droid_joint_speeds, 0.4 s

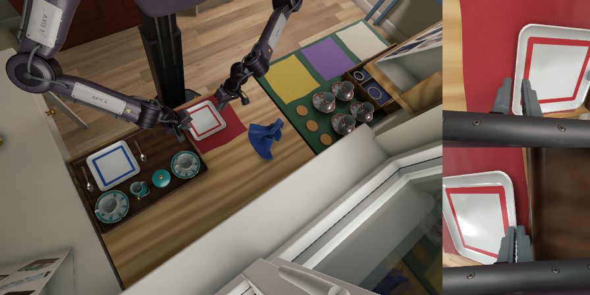R joints 29 51 -74 99 -43 -16 114, 333 -111 20, 1 45 -89, -1 -89 -45, 2. L joints 32 39 -72 101 -59 -33 128, 334 61 46, 0 -28 -96, -1 -96 28, 14. Torso joints 856. Base. Camera 713 -294 886, -24 28 -93, 54 84 12

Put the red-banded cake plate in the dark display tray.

[0.00, 0.00, 0.00, 0.00, 0.00, 0.00, 0.00, 1.00, -0.06, -0.05, -0.03, -0.15, 0.18, 0.05, -0.18, 0.87, 0.000, 0.000, 0.000, 0.000]
